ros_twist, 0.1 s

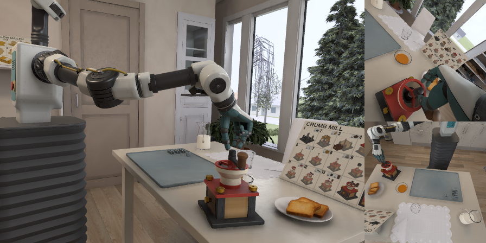R 408 -726 980, 4 1 -100, 100 5 4, 32, tips 13 23 124, 25 70 127, 4 69 126, -10 41 65, -21 40 59. Base. Camera -200 -1233 1143, 62 78 -12, 78 -62 3

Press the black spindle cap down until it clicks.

twist: {linear: {x: -0.001, y: -0.008, z: -0.010}, angular: {x: 0.00, y: 0.00, z: 0.00}}
gripper: {position: 0.031}
thumb: {thumb_x: 0.000, thumb_y: 0.000, thumb_z: 0.000}
index: {index_x: 0.000, index_y: 0.000, index_z: 0.000}
middle: {middle_x: 0.000, middle_y: 0.000, middle_z: 0.000}
ring: {ring_x: 0.000, ring_y: 0.000, ring_z: 0.000}
little: {little_x: 0.000, little_y: 0.000, little_z: 0.000}
cmd_vel: {linear: {x: 0.000, y: 0.000}, angular: {z: 0.00}}
